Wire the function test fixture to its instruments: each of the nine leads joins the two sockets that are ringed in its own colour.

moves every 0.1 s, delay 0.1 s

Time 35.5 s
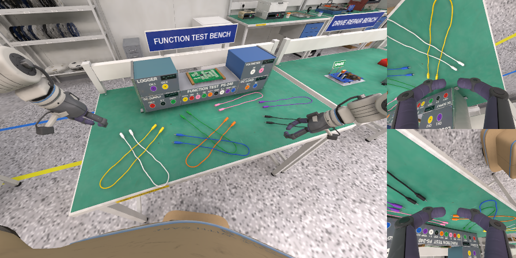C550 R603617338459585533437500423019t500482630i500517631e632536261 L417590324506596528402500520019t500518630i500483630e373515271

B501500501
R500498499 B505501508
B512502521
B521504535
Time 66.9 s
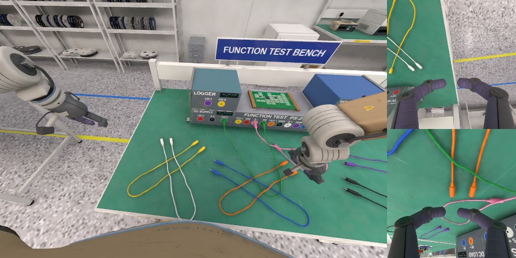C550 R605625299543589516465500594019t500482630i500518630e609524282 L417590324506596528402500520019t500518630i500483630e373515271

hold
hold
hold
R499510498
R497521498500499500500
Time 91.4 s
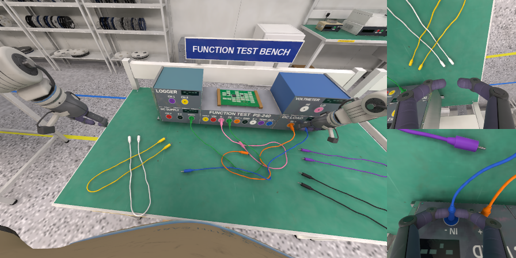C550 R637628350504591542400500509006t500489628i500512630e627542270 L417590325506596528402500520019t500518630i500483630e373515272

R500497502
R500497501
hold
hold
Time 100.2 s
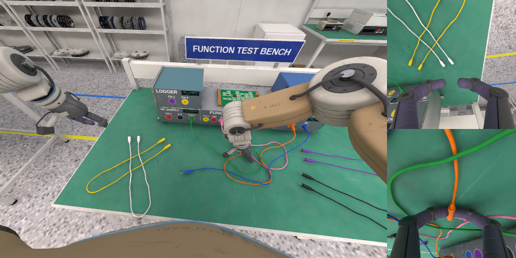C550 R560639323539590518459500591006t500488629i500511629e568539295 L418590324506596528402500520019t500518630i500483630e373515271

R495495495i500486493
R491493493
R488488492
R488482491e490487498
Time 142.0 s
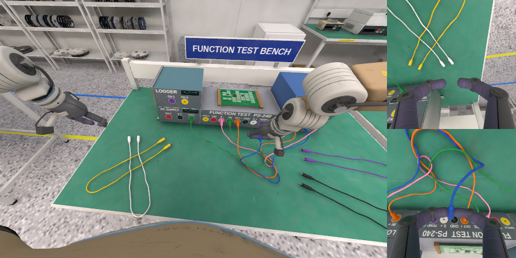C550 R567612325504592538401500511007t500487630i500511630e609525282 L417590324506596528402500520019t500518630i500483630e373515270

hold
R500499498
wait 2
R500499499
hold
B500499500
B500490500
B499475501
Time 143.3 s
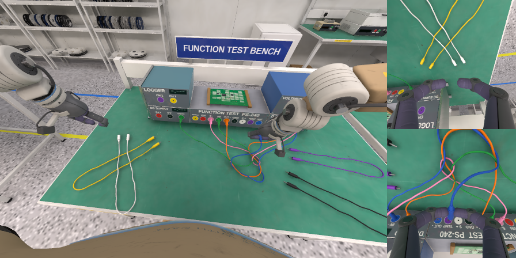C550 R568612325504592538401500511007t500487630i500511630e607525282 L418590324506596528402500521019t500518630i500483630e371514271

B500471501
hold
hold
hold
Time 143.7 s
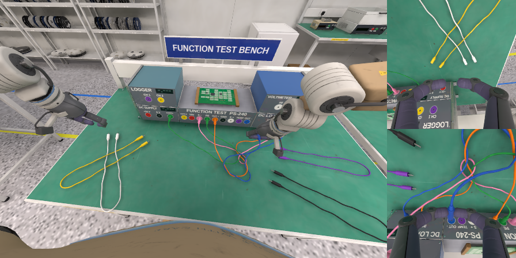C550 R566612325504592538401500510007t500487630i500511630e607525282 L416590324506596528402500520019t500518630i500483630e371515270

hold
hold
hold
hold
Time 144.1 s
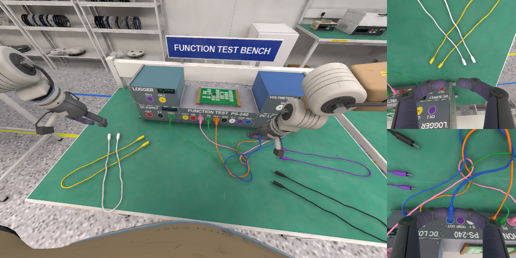C550 R567612325504592538401500511007t500487630i500511630e609525282 L417590324506596528402500520019t500518630i500483630e373515271

hold
R501503504
R502508511
R502514518501500500500
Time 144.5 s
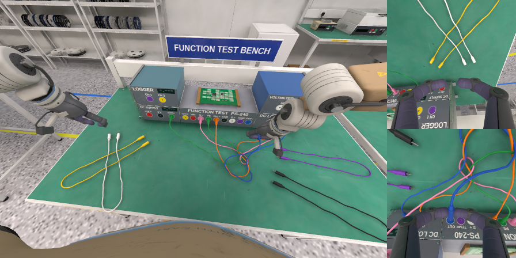C550 R567613327504592538401500511007t500487630i500511630e609525282 L417590324506596528402500520019t500518630i500483630e373515271

R503519523503499500500
R503522525504499500500t500509495i500485490
R503522523504499500500t500511493i500482488
R503519517t500512492i500480486
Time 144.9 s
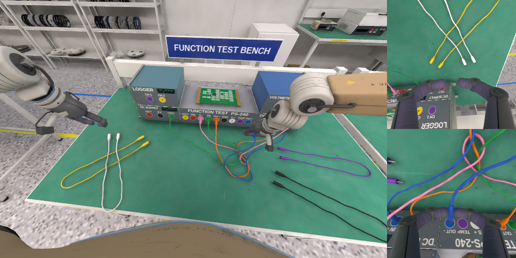C550 R568621337504591541400500510007t500487630i500511630e607532285 L417590324506596528402500520019t500518630i500483630e373515270

R502515511502500500500t500514490i500477483
R502509505502500500500t500516489i500475480
Ri500476481
Rt500512492i500480486
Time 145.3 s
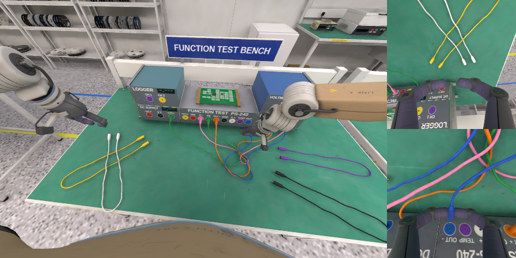C550 R568627341504590543400500509007t500488629i500511630e606537286 L417590324506596528402500520019t500518630i500483630e373515270

Rt500508495i500485490
R500498500i500486491
R501495506
R502493513499500500500
R502495516
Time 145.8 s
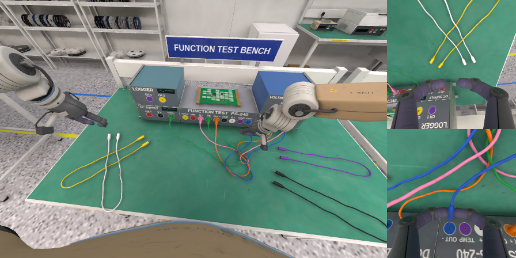C550 R568627342504590543400500509007t500487629i500511630e606537286 L417590324506596528402500520019t500518630i500483630e373515270

R502498516
R502500513
R502500510e492500504
R502500508
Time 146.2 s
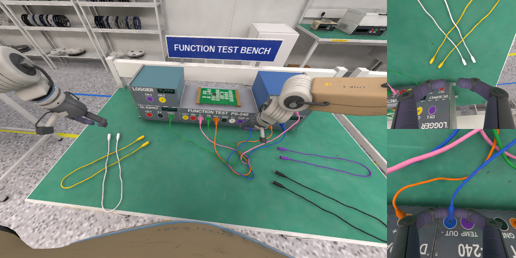C550 R569626349504591542400500509007t500487629i500511630e603537288 L417590324506596528402500520019t500518630i500483630e373515270

R502500507
R502500505
R501499504
R501498505501500500500
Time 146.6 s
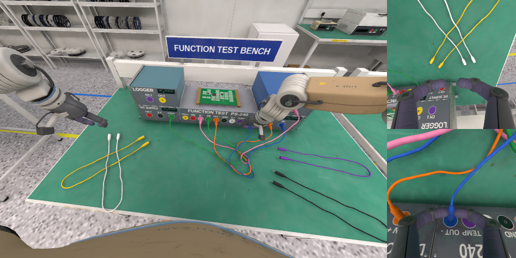C550 R569627353504591542400500509007t500487629i500511630e601538289 L417591324506596528402500520019t500518630i500483630e373515270

R502498505t500509494i500484489
R502498506t500511493i500481487
R502498505t500513491i500478484
R502497505t500515490i500476482
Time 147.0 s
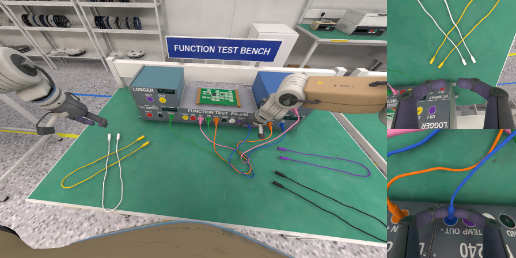C550 R570627354504591542400500509007t500487629i500511630e600538289 L417591325506596528402500520019t500518630i500483630e373515271

R501497506t500517489i500474479
R501497507t500517488i500473478
R502497508
R502498508
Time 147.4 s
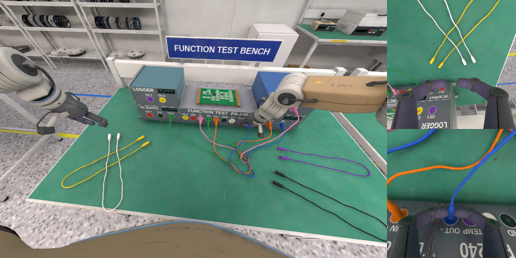C550 R570627356504591542400500509007t500488629i500511630e599539290 L417591325506596528402500520019t500518630i500483630e373515271

R502498507
hold
R502498506
R501498503
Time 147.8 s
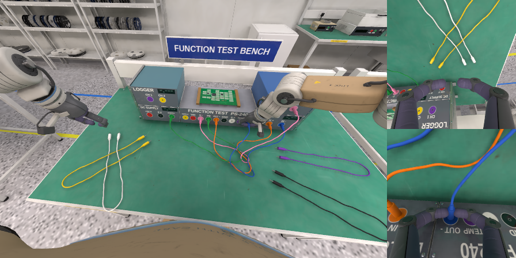C550 R570627357504591542400500509007t500488629i500511630e598539291 L417591325506596528402500520019t500518630i500483630e373515272

R501497501
hold
R501497501
hold
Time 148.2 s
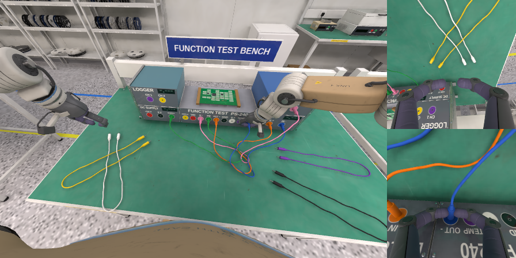C550 R570627356504590542400500509007t500488629i500511630e599539290 L417591325506596528402500520019t500518630i500483630e373515271

hold
R500498500t500514491i500478485
R500498499500500500500t500505497i500492496
Rt500499500i500501500
R500497499t500497500i500503500
R500495499t500495500i500505500
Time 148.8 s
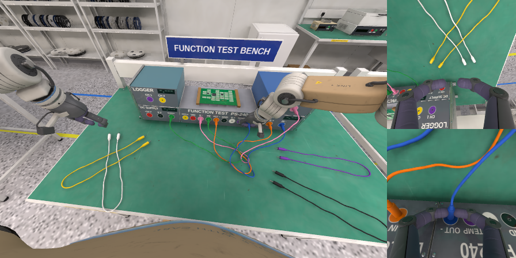C550 R570627356504591542400500509007t500487629i500511630e599539290 L417591324506596528402500520019t500518630i500483630e373515271

R500492497
R500489491500499500500i500503500
R501485485500497500500i500502500
R503480476498490500500t500500501
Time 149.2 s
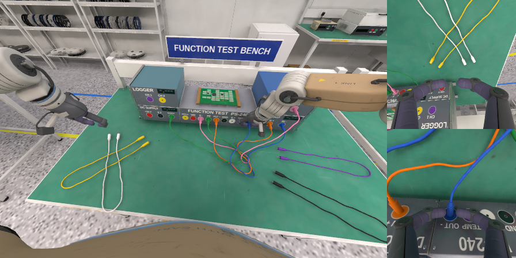C550 R569625354504590542400500509017t500482629i500516630e600537289 L417591324506596528402500520019t500518630i500483630e373515270

R506476466497482500500
R513477454497475500500e543481469
R520482445497470501500e549485459
R526489438497467501500
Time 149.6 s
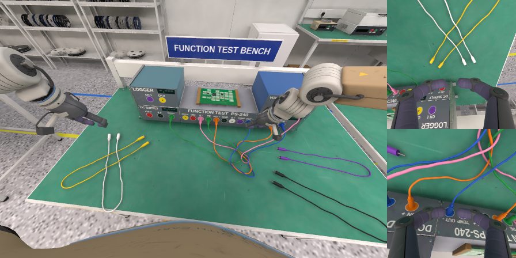C550 R572616341495591540401501486018t500482630i500517630e613530280 L417590324506596528402500520019t500518630i500483630e373515270

R529496438499467502500
R530501439501467502500
R530505440502467503500
R524513449502470503500
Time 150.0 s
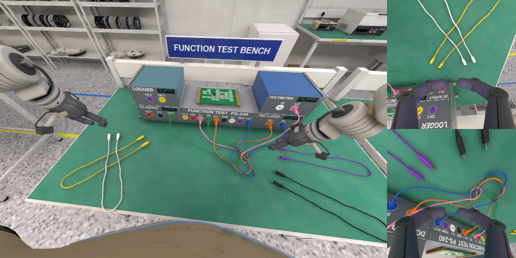C550 R582613316476591533418499442018t500482630i500517630e634531256 L417590324506596528402500520019t500518630i500483630e373515270

R518521461503475503500
R511524477502483502500
R506523489501490501500
R501514497
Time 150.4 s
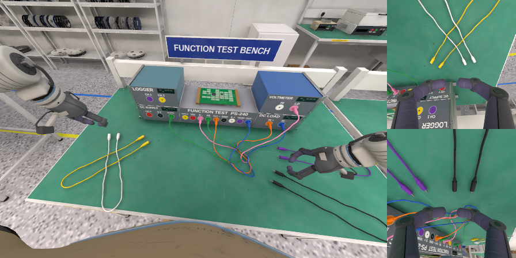C550 R590621300462589526444500417018t500482630i500517630e642539237 L417590325506596528402500520019t500518630i500483630e373515271

R500504499500499500500
hold
R500498498
R499500498
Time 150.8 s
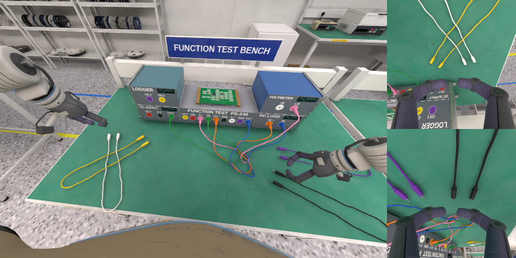C550 R590625299461589524447500415018t500482630i500517630e642540238 L417590325506596528402500520019t500518630i500483630e373515271

R498509498
R498519497
R499525496
R499524496501501500500e498513504
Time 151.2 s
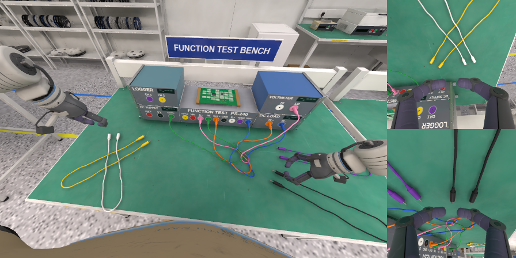C550 R590629299461589524447500415018t500482630i500517630e642542239 L417590325506596528402500520019t500518630i500483630e373515271

R499518498501501500500
R500513498
R500506499
R500501499
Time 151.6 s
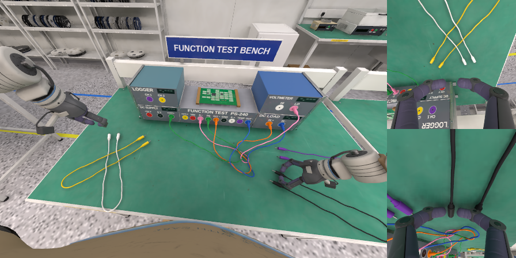C550 R589638298461589525446500416018t500482630i500517630e641546241 L417590325506596528402500520019t500518630i500483630e373515271

hold
Rt500499501i500501501
Rt500504501i500496501
hold
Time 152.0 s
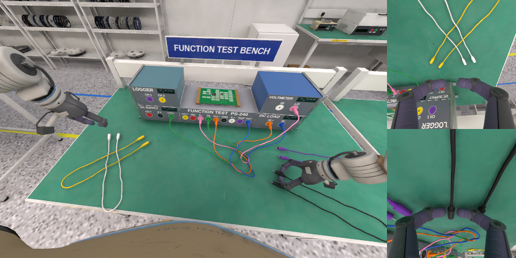C550 R590638298461589525446500416017t500483629i500517630e641546241 L417590325506596528402500520019t500518630i500483630e373515271

Rt500504500i500495500
Rt500503500i500495500
Rt500499500i500499500
Rt500505496i500489494
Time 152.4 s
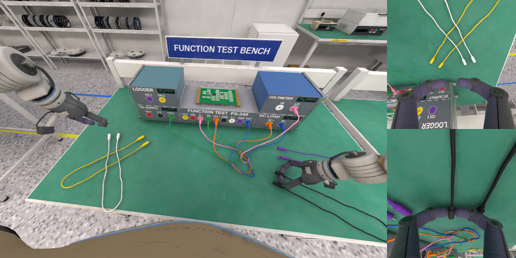C550 R590638298461589525446500416009t500487630i500513630e641546241 L417590325506596528402500520019t500518630i500483630e373515271

Rt500513491i500479485
Rt500518487i500474479
Rt500514491i500478485
Rt500512494i500482489
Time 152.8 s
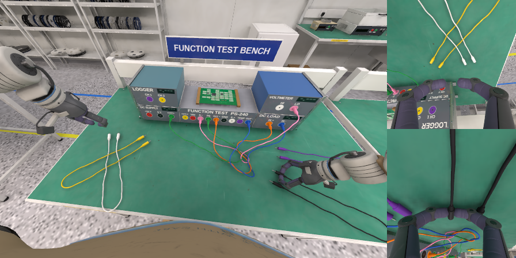C550 R589639298461589525446500416007t500487629i500511629e641546241 L417590325506596528402500520019t500518630i500483630e373515271

Rt500508496i500487493
hold
R499498499t500510494i500484490
Rt500508496i500487493
R500495499
R500487499
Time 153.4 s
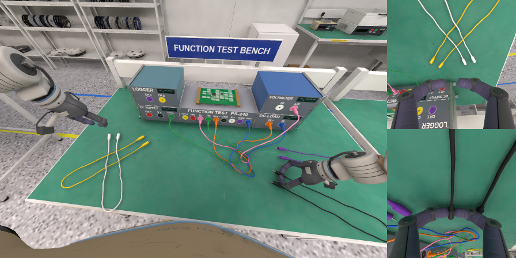C550 R589638298461589525446500416007t500488629i500511630e641546240 L417590325506596528402500520019t500518630i500483630e373515271

R499478500500501500500
R498465500498506500500
R496454502497511501500
R491443505496516502500t500509495i500485491
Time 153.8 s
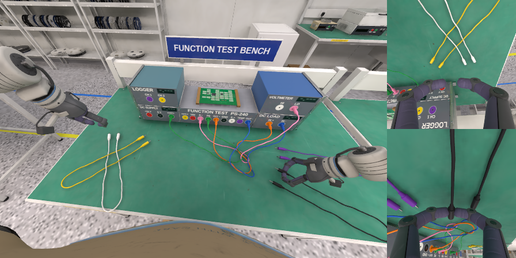C550 R589630298462589525443499418007t500488629i500511630e642544238 L417590325506596528402500520019t500518630i500483630e373515271

R485440509495518502500t500511493i500482488
R475440517495520502500t500513492i500480486e493473526
R466448523495520503500t500514490i500477483e485466539
R457463530496519503500t500516489i500475481
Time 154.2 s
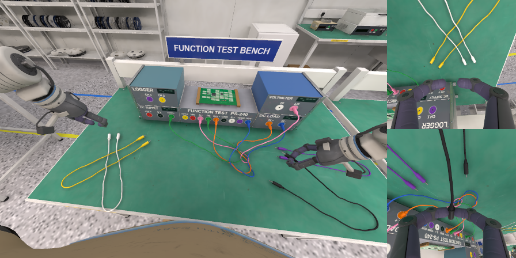C550 R583606303466589530424493435007t500488629i500511630e641536241 L417590325506596528402500520019t500518630i500483630e373515271

R451477535496519503500t500518487i500473478
R446491538496520504500
R446502537497520504500i500472478
R447515535498520504500t500518487
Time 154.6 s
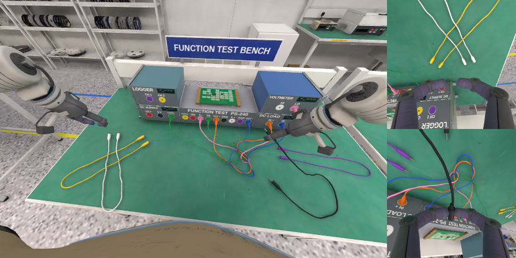C550 R564596317471590533410486459006t500488629i500511630e628524263 L417590325506596528402500520019t500518630i500483630e373515271

R452526533498520504500
R459538531498520505500e453521539
R467546529499520505500
R479546526500518504500
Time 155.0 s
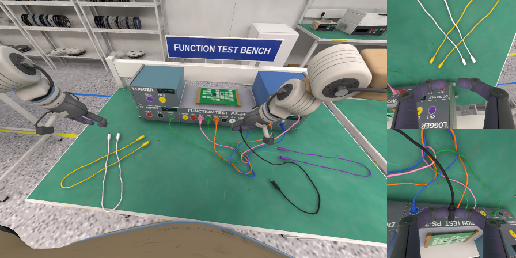C550 R544606332476590536403480487006t500489629i500511630e607527284 L417590324506596528402500520019t500518630i500483630e373515270

R490540524500515504500
R498531520500511503500
R502524515501507502500
R503513508
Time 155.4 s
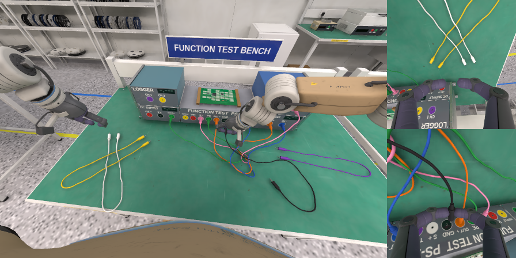C550 R537623342480590539404475509006t500489629i500511630e596540291 L417590324506596528402500520019t500518630i500483630e373515270

Rt500517488i500473480
Rt500513491i500478485
Rt500510494i500483489
Rt500508496i500485492
